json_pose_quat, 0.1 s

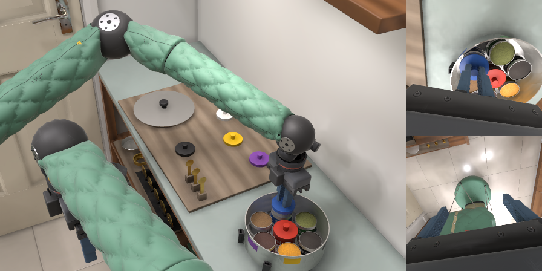R 349 -101 261, 0 0 -100, 0 -100 0, 110. L 846 -72 82, 0 0 -100, 0 -100 0, 14. Base. Camera 283 -725 975, 35 69 -63, 89 -45 1
{"right": {"position": [0.349, -0.101, 0.261], "rotation": [0.000, 1.000, 0.000, -0.001], "gripper": 0.110}, "left": {"position": [0.846, -0.072, 0.082], "rotation": [0.000, -1.000, -0.002, 0.001], "gripper": 0.014}, "base": [0.000, 0.000, 0.000]}

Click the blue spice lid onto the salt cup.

{"right": {"position": [0.348, -0.101, 0.261], "rotation": [0.001, 1.000, 0.000, -0.001]}, "left": {"position": [0.846, -0.071, 0.067], "gripper": 0.000}}
